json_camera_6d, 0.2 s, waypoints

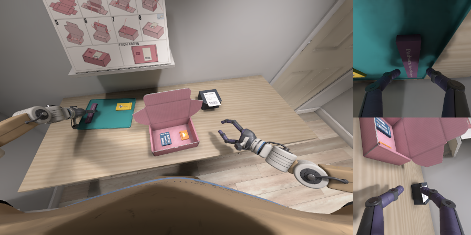R 225 49 578, -57 -40 72, 12 -91 -41, 36, tips 0 -27 146, 0 26 146. L -555 -39 750, -5 -12 99, -100 7 -4, 56, tips 0 39 146, 0 -34 147. Base. Head 0 56. Camera 1471, 0 -56 -83
{"right": {"position": [0.225, 0.049, 0.578], "rotation": [-0.814, 0.145, -0.562, 0.119, -0.906, -0.407], "gripper": 0.036, "thumb": [0.000, -0.027, 0.146], "index": [0.000, 0.026, 0.146]}, "left": {"position": [-0.555, -0.039, 0.750], "rotation": [0.062, 0.991, 0.122, -0.997, 0.067, -0.040], "gripper": 0.056, "thumb": [0.000, 0.039, 0.146], "index": [0.000, -0.034, 0.147]}, "base": [0.000, 0.000, 0.000], "head": [0.002, 0.978]}

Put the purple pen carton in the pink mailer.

{"right": {"position": [0.225, 0.049, 0.578], "rotation": [-0.814, 0.146, -0.563, 0.120, -0.905, -0.408], "gripper": 0.036, "thumb": [0.000, -0.027, 0.146], "index": [0.000, 0.026, 0.147]}, "left": {"position": [-0.555, -0.033, 0.759], "rotation": [0.062, 0.991, 0.122, -0.997, 0.067, -0.043], "gripper": 0.048, "thumb": [0.000, 0.034, 0.146], "index": [0.000, -0.030, 0.147]}, "base": [0.000, 0.000, 0.000], "head": [0.003, 0.978]}
